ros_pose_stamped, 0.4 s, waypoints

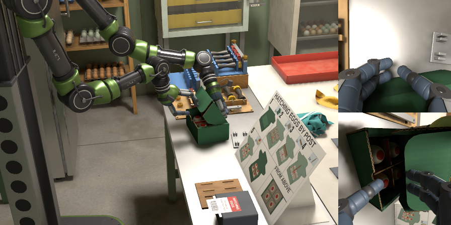R 559 94 127, 74 20 -64, 62 17 77, 34, tips 0 -25 144, 12 26 146, -12 26 146. L 700 162 58, 37 -6 -93, 4 -100 8, 7, tips 0 13 146, 12 -12 146, -12 -12 147. Base. Camera 540 -1610 1051, -4 87 -48, 100 2 -4
right_pose: {position: {x: 0.5588, y: 0.0936, z: 0.1269}, orientation: {x: 0.552, y: 0.719, z: 0.336, w: 0.257}}
right_gripper: {position: 0.0340}
right_thumb: {thumb_x: 0.0000, thumb_y: -0.0252, thumb_z: 0.1442}
right_index: {index_x: 0.0115, index_y: 0.0261, index_z: 0.1456}
right_middle: {middle_x: -0.0115, middle_y: 0.0256, middle_z: 0.1457}
left_pose: {position: {x: 0.7004, y: 0.1618, z: 0.0583}, orientation: {x: 0.981, y: 0.028, z: 0.190, w: 0.038}}
left_gripper: {position: 0.0075}
left_thumb: {thumb_x: 0.0000, thumb_y: 0.0130, thumb_z: 0.1455}
left_index: {index_x: 0.0115, index_y: -0.0116, index_z: 0.1464}
left_middle: {middle_x: -0.0115, middle_y: -0.0115, middle_z: 0.1466}
base: {forward: 0.0000, left: 0.0000, turn_left: 0.000}

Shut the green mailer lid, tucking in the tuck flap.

right_pose: {position: {x: 0.5689, y: 0.0973, z: 0.1536}, orientation: {x: 0.579, y: 0.755, z: 0.244, w: 0.189}}
right_gripper: {position: 0.0000}
right_thumb: {thumb_x: 0.0000, thumb_y: -0.0006, thumb_z: 0.1364}
right_index: {index_x: 0.0115, index_y: 0.0057, index_z: 0.1403}
right_middle: {middle_x: -0.0115, middle_y: 0.0048, middle_z: 0.1404}
left_pose: {position: {x: 0.7001, y: 0.1618, z: 0.0577}, orientation: {x: 0.981, y: 0.026, z: 0.191, w: 0.037}}
left_gripper: {position: 0.0079}
left_thumb: {thumb_x: 0.0000, thumb_y: 0.0129, thumb_z: 0.1456}
left_index: {index_x: 0.0115, index_y: -0.0120, index_z: 0.1466}
left_middle: {middle_x: -0.0115, middle_y: -0.0119, middle_z: 0.1467}
